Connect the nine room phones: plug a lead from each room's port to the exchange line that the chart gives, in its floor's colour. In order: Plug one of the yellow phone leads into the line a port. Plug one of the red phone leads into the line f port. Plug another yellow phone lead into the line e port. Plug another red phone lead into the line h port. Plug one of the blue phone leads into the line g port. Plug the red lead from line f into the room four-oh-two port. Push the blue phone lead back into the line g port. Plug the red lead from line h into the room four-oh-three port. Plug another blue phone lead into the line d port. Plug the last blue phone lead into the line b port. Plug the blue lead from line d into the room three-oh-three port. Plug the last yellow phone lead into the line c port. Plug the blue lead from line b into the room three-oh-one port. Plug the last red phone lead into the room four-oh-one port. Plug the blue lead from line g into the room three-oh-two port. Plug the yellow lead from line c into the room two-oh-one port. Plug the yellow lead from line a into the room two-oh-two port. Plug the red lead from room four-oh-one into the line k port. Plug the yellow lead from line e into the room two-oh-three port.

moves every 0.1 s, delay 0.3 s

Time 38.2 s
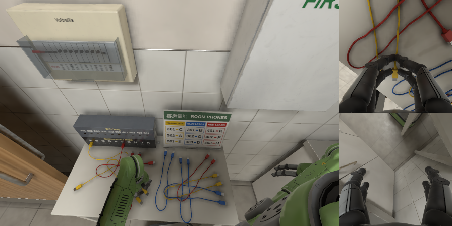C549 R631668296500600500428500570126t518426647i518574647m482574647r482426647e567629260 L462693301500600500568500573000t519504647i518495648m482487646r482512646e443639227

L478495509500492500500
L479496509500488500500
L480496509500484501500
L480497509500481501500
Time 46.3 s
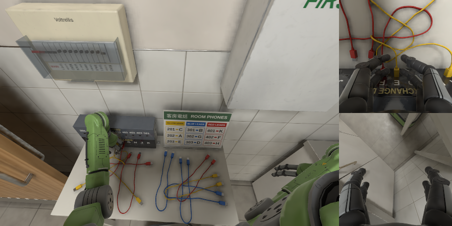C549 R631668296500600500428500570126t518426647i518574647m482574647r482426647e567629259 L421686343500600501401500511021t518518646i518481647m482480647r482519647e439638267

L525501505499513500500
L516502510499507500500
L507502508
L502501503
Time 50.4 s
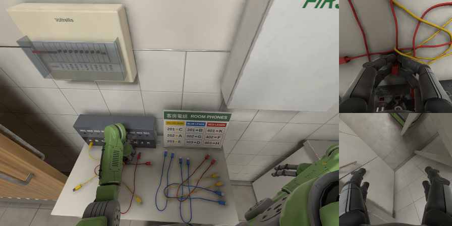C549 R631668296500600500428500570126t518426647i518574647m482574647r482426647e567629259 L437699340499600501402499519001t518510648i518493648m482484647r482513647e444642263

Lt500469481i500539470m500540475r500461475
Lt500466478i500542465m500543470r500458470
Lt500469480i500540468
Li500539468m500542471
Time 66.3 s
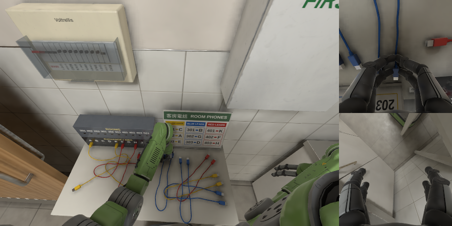C549 R630668296500600500428500570126t518426647i518574647m482574647r482426647e567629259 L490699342500600500401500517000t518504645i518495645m482489646r482513646e460639271

L477481480
L464487474499499500500
L454492474499497500500
L449494479499497501500
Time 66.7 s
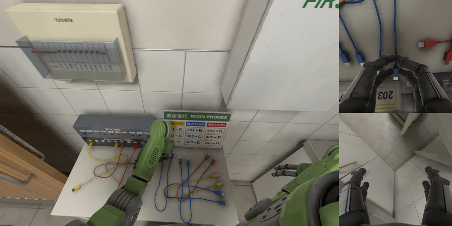C549 R630668296500600500428500570126t518426647i518574647m482574647r482426647e567629259 L487691339500600501401500517000t519504645i518495645m482489646r482513646e457640266

L445497486499497501500
L444499493500497501500
L444500503500497501500
L447500512499497501500
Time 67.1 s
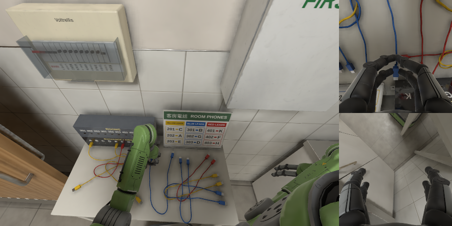C549 R631668296500600500428500570126t518426647i518574647m482574647r482426647e567629260 L465687329501600500401501513000t519504645i518495645m482489646r482513646e450642256

L457500523499497501500
L468501530
L480504528
L490507522
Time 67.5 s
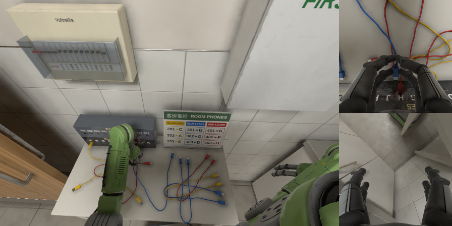C549 R631668296500600500428500570126t518426647i518574647m482574647r482426647e567629260 L445687333501600500400501509000t519504645i518495646m482489646r482513646e445641260

L496509513501499500500
L499509504
L499505499501500500500
L499501499
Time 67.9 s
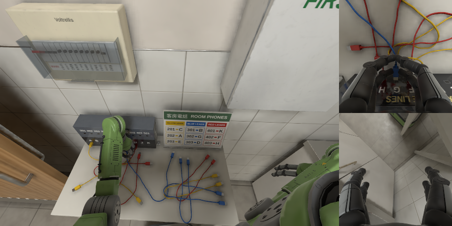C549 R631668296500600500428500570126t518426647i518574647m482574647r482426647e567629259 L438690344500600499400500508000t519504645i518495646m482489646r482513646e444639268

hold
hold
hold
hold
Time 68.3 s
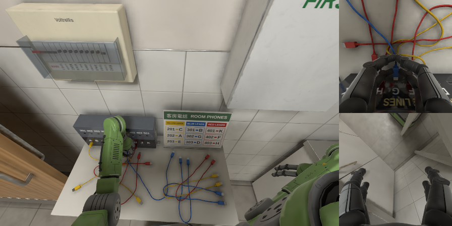C549 R631668296500600500428500570126t518426647i518574647m482574647r482426647e567629259 L438692344500600500400500508000t519504645i518495646m482489646r482513646e444640268

hold
hold
hold
hold
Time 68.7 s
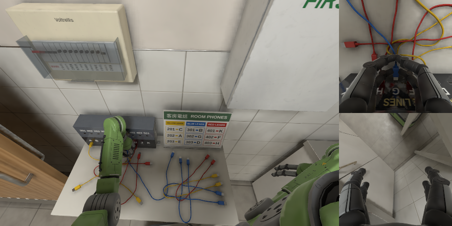C549 R631668296500600500428500570126t518426647i518574647m482574647r482426647e567629259 L438692344500600500400500508000t519504645i518495646m482489646r482513646e444640268

hold
hold
L500499501
L500499503
L500499504
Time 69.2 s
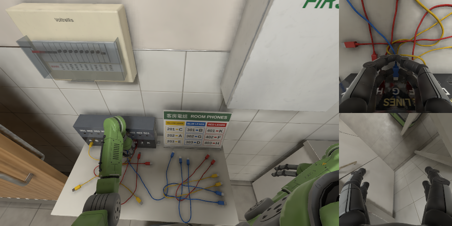C549 R631668296500600500428500570126t518426647i518574647m482574647r482426647e567629259 L438692344500600500400500508000t519504645i518495646m482489646r482513646e444640268

L500499505
L500499505
L499499504
L499499504
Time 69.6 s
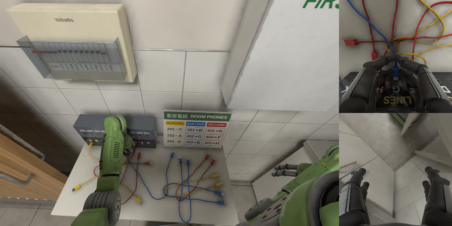C549 R631668296500600500428500570126t518426647i518574647m482574647r482426647e567629259 L438691347500600500400500508000t519504645i518495646m482489646r482513646e444639270

L499498505
L500498506
L500499507
L499499508
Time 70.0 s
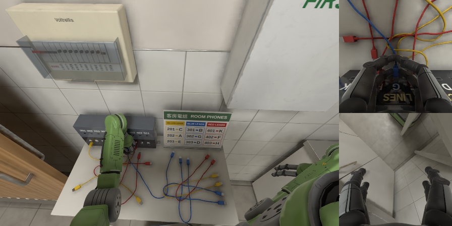C549 R631668296500600500428500570126t518426647i518574647m482574647r482426647e567629259 L438691349500600499400500508000t519504645i518495646m482489646r482513646e443638273

L499498509
L499498509
L500499508
L499498505
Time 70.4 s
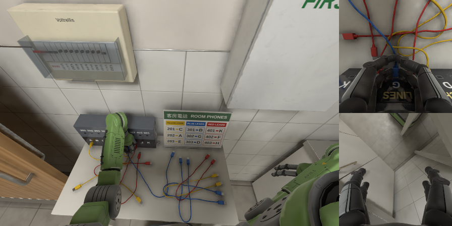C549 R631668296500600500428500570126t518426647i518574647m482574647r482426647e567629260 L439691351500600499400500508000t519504645i518495645m482489646r482513646e443637276

L499498503
L499498501
L499498499
L499498498
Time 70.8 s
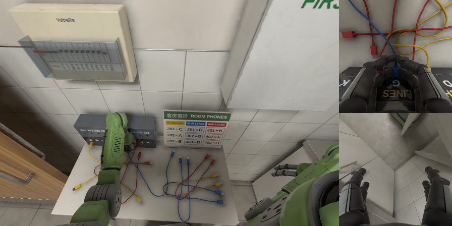C549 R631668296500600500428500570126t518426647i518574647m482574647r482426647e567629260 L439692351500600500400500508000t519504645i518495646m482489646r482513646e443637275

L500498498
L500498497
hold
L499499498
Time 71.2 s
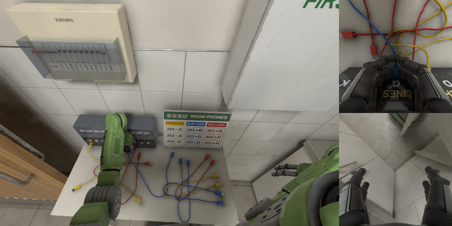C549 R631668296500600500428500570126t518426647i518574647m482574647r482426647e567629259 L438691350500600500400500508000t519504645i518495645m482489646r482513646e443638273

hold
hold
Lt500478485i500533476m500536476r500463477
Lt500494495i500513491m500518491r500480491
Lt500510501i500492500m500498499r500500499
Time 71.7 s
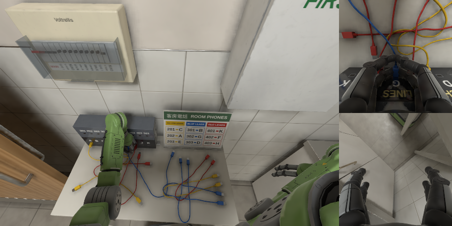C549 R631668296500600500428500570126t518426647i518574647m482574647r482426647e567629259 L438691350500600500400500508000t519504645i518495645m482489646r482513646e443638273

Lt500514502i500486502m500492501r500505501
Li500484502m500492500r500505500
Li500489502r500505501
Li500497500r500502500
Lm500496501
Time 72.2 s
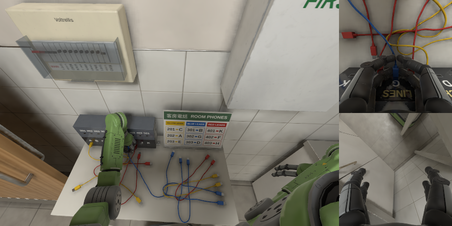C549 R631668296500600500428500570126t518426647i518574647m482574647r482426647e567629259 L438691350500600500400500508012t518515646i518487646m482485646r482516646e443638273

L500495498
L500488497i500501500
L501488489500504500500m500499501
L503493479500509500500m500501500r500499500
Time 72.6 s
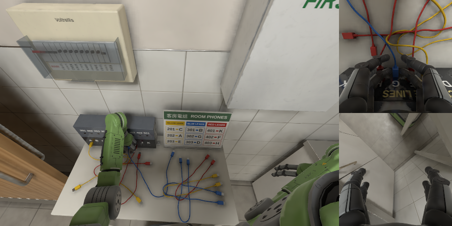C549 R631668296500600500428500570126t518426647i518574647m482574647r482426647e567629259 L438691350500600500400500508022t518519647i518480646m482482646r482519647e443638273

L504497476500517500500m500502500
L504499478500525500500
L506500481500531500500
L507501484499533500500
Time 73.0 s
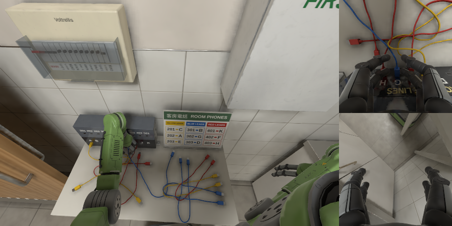C549 R631668296500600500428500570126t518426647i518574647m482574647r482426647e567629259 L439687344500600500402500517022t518519647i518481646m482480647r482519647e444639267

L508501487499534500500
L510502489500535500500
L511503492500535500500
L513504493500534500500
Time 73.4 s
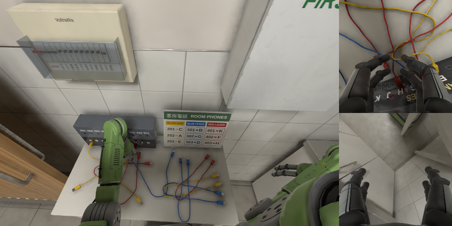C549 R631668296500600500428500570126t518426647i518574647m482574647r482426647e567629259 L442687337500600500420500560022t518519647i518481646m482481647r482518647e445640261

L516504494500533500500
L518503496500532500500
L520504498500528500500
L523506500500523500500
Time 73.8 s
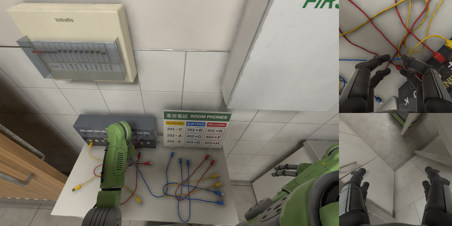C549 R631668296500600500428500570126t518426647i518574647m482574647r482426647e567629259 L448689333500600500460500592022t518519647i518481646m482481647r482518647e447640257

L520506501500515499500
L513506501500506499500
L507504500
L502501500
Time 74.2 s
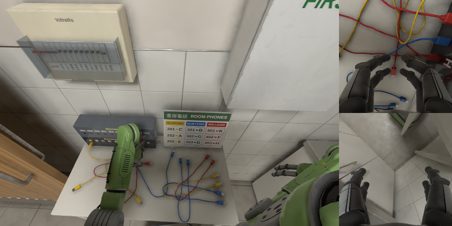C549 R631668296500600500428500570126t518426647i518574647m482574647r482426647e567629259 L458691333500600500500500600022t518519647i518481646m482481647r482518647e449640258

hold
hold
hold
hold
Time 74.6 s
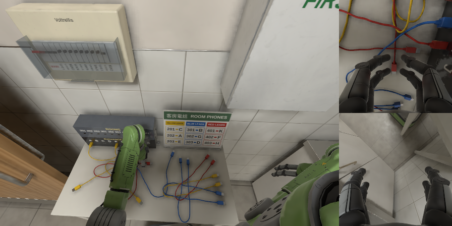C549 R631668296500600500428500570126t518426647i518574647m482574647r482426647e567629259 L460692334500600500500500600022t518519647i518481646m482481647r482518647e449640258

hold
L500506499500501500500
L501512500
L501514499500501500500
L500511499
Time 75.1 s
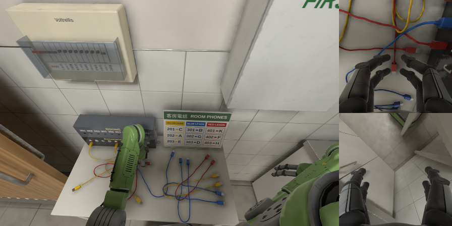C549 R631668296500600500428500570126t518426647i518574647m482574647r482426647e567629259 L460693334500600500501500600022t518519647i518481646m482481647r482518647e449640258

L499508499
L499505500t500497500i500502500m500503500r500497500
L499503499t500494500i500505500m500505500r500495500
Lm500506500r500495500
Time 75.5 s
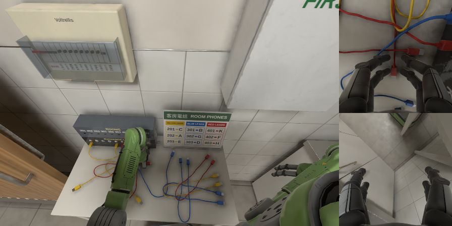C549 R631668296500600500428500570126t518426647i518574647m482574647r482426647e567629259 L460699334500600499502501600022t518519647i518481646m482481647r482518647e449641258

Lt500494500i500505500m500506500r500495500
Lt500494500i500505500m500501500r500499500
Lt500494500i500505500
Lt500494500i500505500
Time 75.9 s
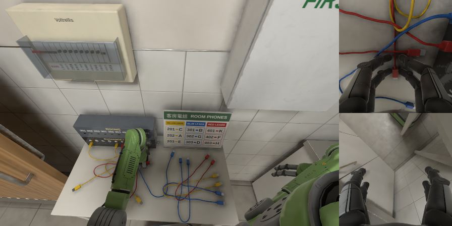C549 R631668296500600500428500570126t518426647i518574647m482574647r482426647e567629259 L460700334500600500502500600011t518512647i518486647m482486647r482514647e449641258

Li500505500m500501499
Li500505500
Lt500494500i500506500
Li500506499
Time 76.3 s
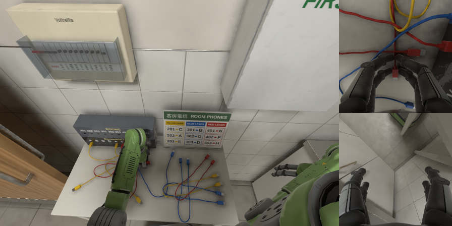C549 R631668296500600500428500570126t518426647i518574647m482574647r482426647e567629259 L460700334500600500502500600000t519506647i518491647m482485647r482514647e449641258

Lt500495499i500507499
Lt500490495i500514494m500511496r500488496
Lt500479487i500530482m500528486r500472486
Lt500469478i500543467m500541473r500459473
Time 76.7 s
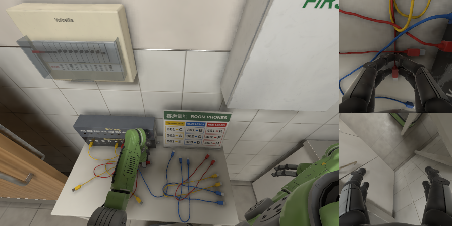C549 R631668296500600500428500570126t518426647i518574647m482574647r482426647e567629259 L460699334500600500502500600000t519504649i518492648m482485647r482514647e449641258

Lt500467476i500545463m500543470r500457470
hold
L500496499r500458470
L500490499
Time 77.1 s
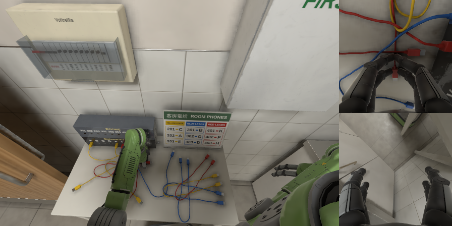C549 R631668296500600500428500570126t518426647i518574647m482574647r482426647e567629259 L460699334500600500502500600000t519502647i518493648m482487646r482511646e449641258

L499482499
L499474499500500501500
L497470499500499501500
L494471499500498501500
L489474500500493501500
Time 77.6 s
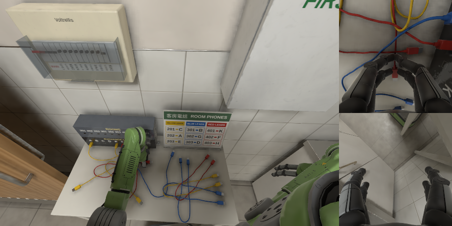C549 R631668296500600500428500570126t518426647i518574647m482574647r482426647e567629259 L460694334500600500502500600000t519502647i518493648m482487646r482511646e449640258

L485479500500484500500
L483484500499475500500
L484487500499469501500
L487488500499465501500
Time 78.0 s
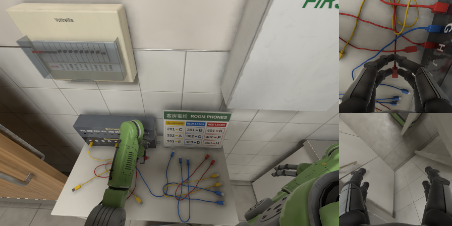C549 R631668296500600500428500570126t518426647i518574647m482574647r482426647e567629259 L457682334498600500494499600000t519502647i518493648m482487646r482511646e448637259

L489488501500464501500
Re500501500 L490489502500464501500e498492507
L492489503499463500500t500474482i500539472m500536478r500464478
L493489505499463500500t500481487i500531480m500529485r500472485
